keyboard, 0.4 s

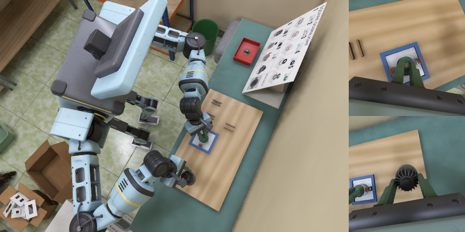R -42 908 28, 43 88 -19, -44 3 -90, 50. L 46 971 208, 27 85 -45, -86 1 -51, 13. Base. Camera 1025, -9 95 31, 100 10 0

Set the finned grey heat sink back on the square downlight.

R> x10 L> f1 z15
